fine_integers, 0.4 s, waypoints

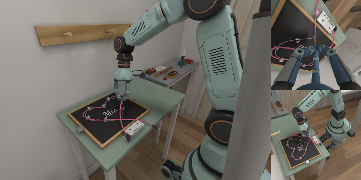R 382 74 911, -20 22 -95, -18 95 26, 0, tips 0 -5 147, 5 3 148, -10 6 148. Base. Camera -10 448 1271, 56 -66 -50, -75 -66 3
38195,7420,91140,3121,-29246,-3598,0,0,-533,14699,458,330,14758,-983,575,14781,0,0,0

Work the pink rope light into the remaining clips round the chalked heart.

38209,7442,91153,3096,-29162,-3585,3712,0,2095,12873,-2585,-1509,11835,2419,-1384,11923,-7,-6,0
